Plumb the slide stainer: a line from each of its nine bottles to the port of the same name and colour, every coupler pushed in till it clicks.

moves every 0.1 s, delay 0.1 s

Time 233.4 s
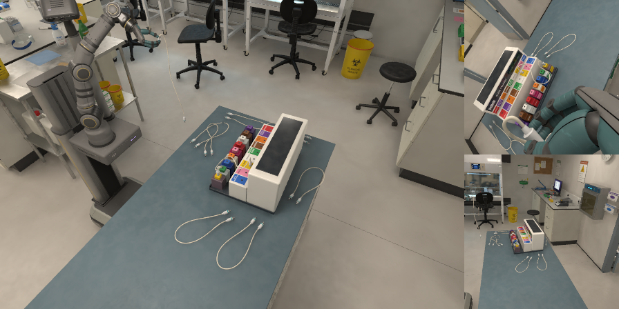C546 R410640570592529525502562421009t512529604i520551604m505550605e319665546

hold
hold
hold
hold
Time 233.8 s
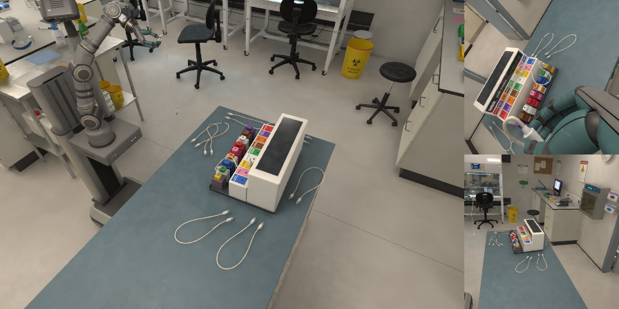C546 R411640569593529525502562421009t512529604i520551604m505550605e319665545

hold
hold
hold
hold
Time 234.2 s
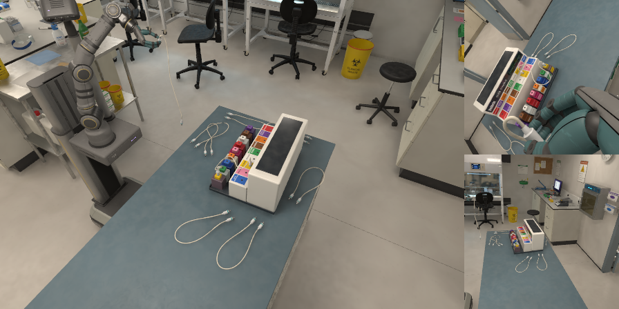C546 R411640569593529525502562421009t512529604i520551604m505550605e319665545

hold
hold
hold
hold
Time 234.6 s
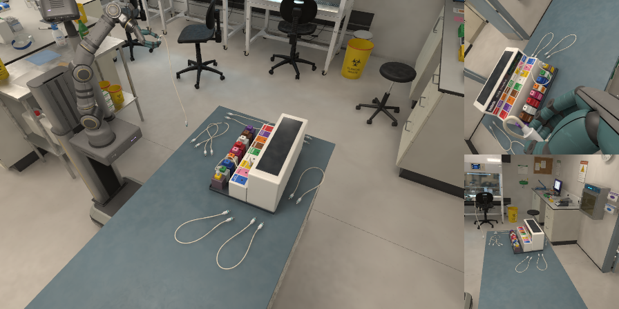C546 R411640569593529525502562421009t512529604i520551604m505550605e319665545

hold
hold
hold
hold
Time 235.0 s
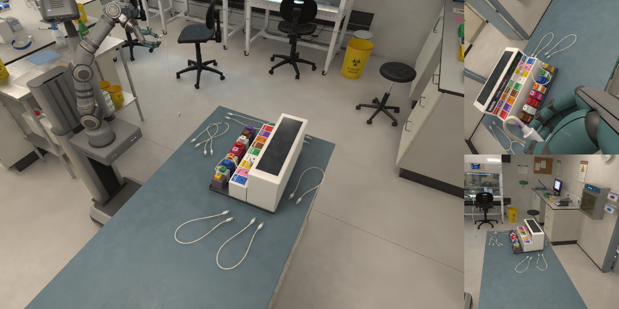C546 R411640569593529525502562421009t512529604i520551604m505550605e319665545

hold
hold
hold
hold
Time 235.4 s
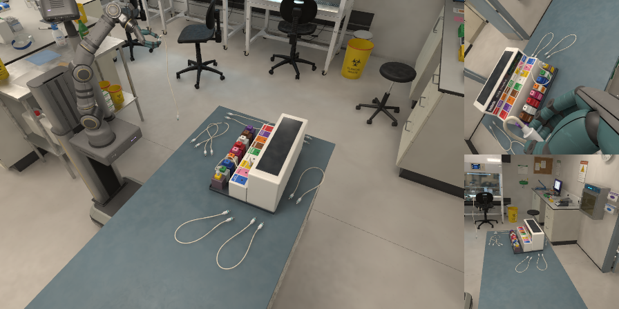C546 R411640569593529525502562421009t512529604i520551604m505550605e319665545

hold
hold
R501506498
R502514499
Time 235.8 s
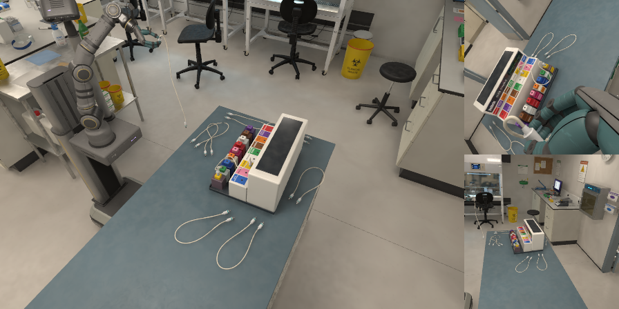C546 R411640569593529525502562421009t512529604i520551604m505550605e319665545

R505529499
R507544500
R509558499
R509567497500502501500
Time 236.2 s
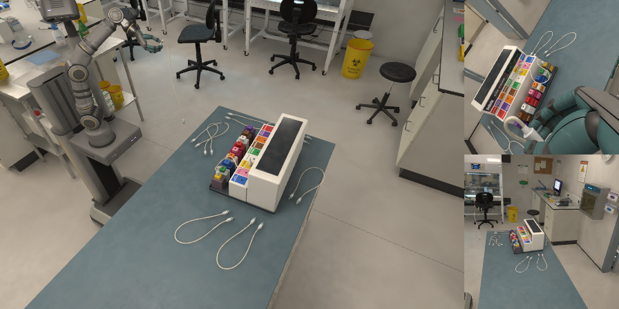C546 R412648569593529525502562421009t512529604i520551604m505550605e314665544

R504567492501508503500
R497561485501515506500
R488550476501523508500
R481541468501530511500
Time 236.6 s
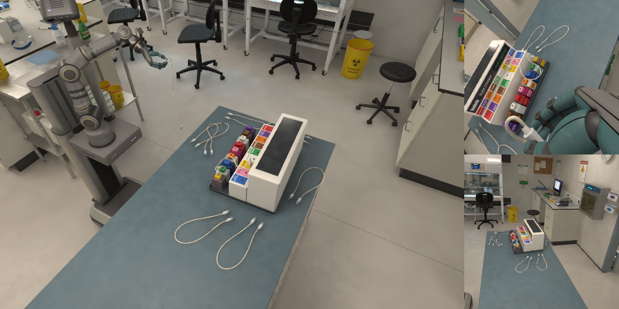C546 R414668567593530519496562422009t512529604i520551604m505550605e306665544

R477535463501535512500
R475533462501537513500
R475532461500538513500
R475531460500538513500
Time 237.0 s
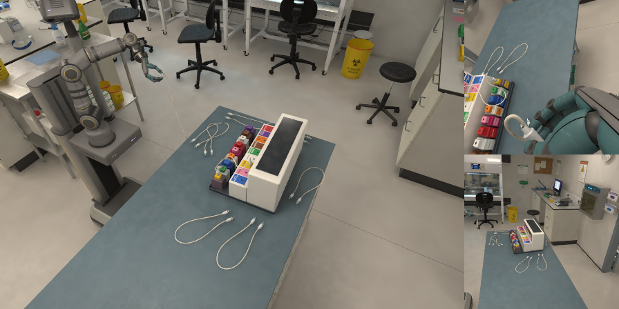C546 R408680558591540492467561428009t512529604i520551604m505550605e308665544

R476531460501538513500
R477531459501537513500
R484532458500534511500
R495532456499528509500
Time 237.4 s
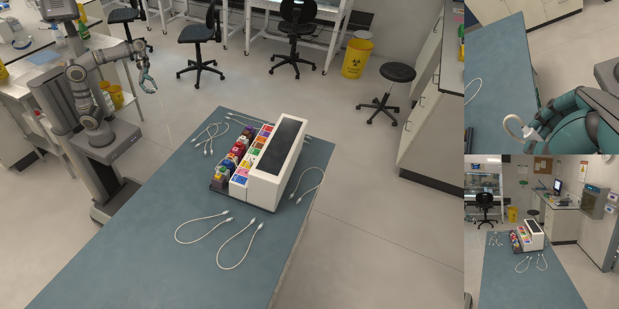C546 R399692543571553454430554453009t512529604i520551604m505550605e315665544

R512533454497517504500
R528533452495507500500
R541533450493498497500
R549533449492494495500
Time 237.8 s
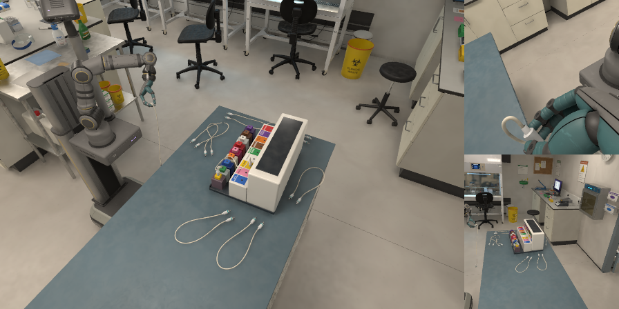C546 R400703528554556437417547470009t512529604i520551604m505550605e323666542

R553533448492491494500
R554533448491490493500
R555533448491489493500
R555533448491489493500
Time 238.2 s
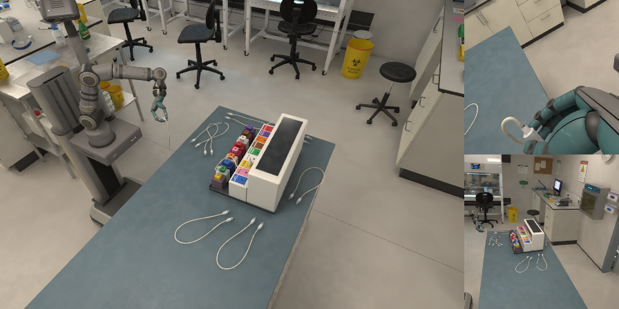C546 R416713512561547436422549461009t512529604i520551604m505550605e332668539

R555533448491489493500
R555534448492490494500
R555533449491490494500
R555532450490489494500
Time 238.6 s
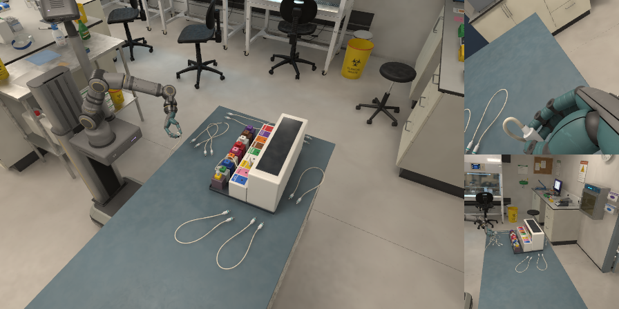C546 R433724495571536439430549448009t512529604i520551604m505550605e344674534

R554528455487486495500
R553523460484484496500
R553516469479480499500
R552510476474477501500
